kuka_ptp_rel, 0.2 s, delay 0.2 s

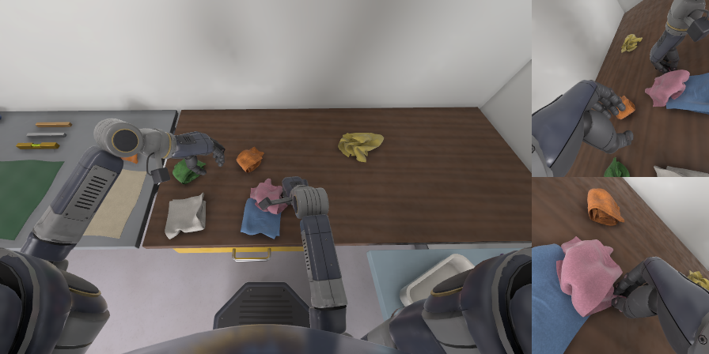R joints 67 -19 -76 103 -18 -61 -1, 428 -73 815, 0 0 -100, 99 11 0, 0, tips 15 40 125, 21 53 126, 4 52 125, -13 47 122, -28 49 109. L joints 67 50 -77 107 74 -70 -28, 454 155 973, 8 -12 -99, -55 83 -15, 36, tips 15 -22 124, 21 -72 125, 4 -72 125, -12 -73 122, -28 -74 109. Torso joints 623. Base. Head 0 57. Camera 101 1 1470, 54 0 -84, 0 -100 0

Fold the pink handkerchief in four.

R: PTP_REL {A1 0.87, A2 0.24, A3 -1.12, A4 0.57, A5 0.08, A6 -0.93, A7 0.04}
L: PTP_REL {A1 0.07, A2 -0.02, A3 -0.02, A4 0.09, A5 -0.02, A6 -0.02, A7 0.02}
